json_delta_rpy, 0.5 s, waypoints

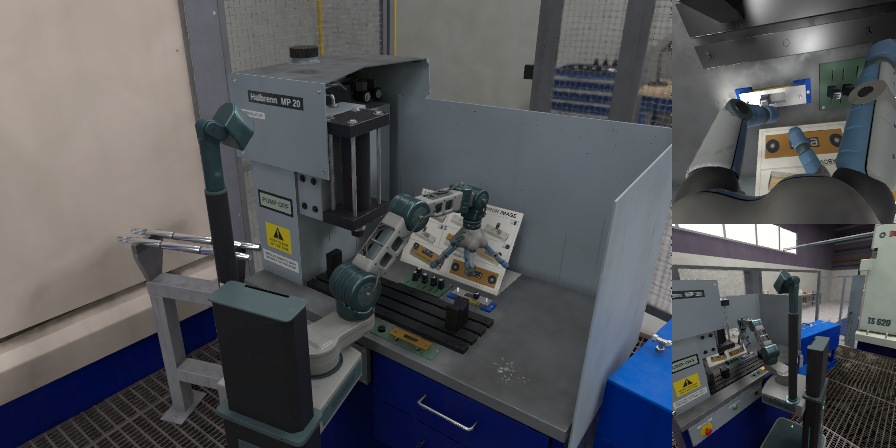R 658 -268 111, 0 0 -100, 92 40 0, 25, tips 0 -22 157, 121 0 141, 0 22 157, -122 0 140. Base. Camera -967 -645 1034, 80 43 -42, 46 -89 -4

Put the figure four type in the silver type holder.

{"arm": {"position": {"x": 37.4, "y": 101.4, "z": 15.6}, "rotation": {"roll": 0.4, "pitch": -0.2, "yaw": 55.8}, "thumb": {"thumb_x": 0.0, "thumb_y": 0.1, "thumb_z": 0.1}, "index": {"index_x": 3.0, "index_y": 0.0, "index_z": -3.2}, "middle": {"middle_x": 0.0, "middle_y": -0.2, "middle_z": 0.0}, "ring": {"ring_x": -2.1, "ring_y": 0.0, "ring_z": -1.5}}}
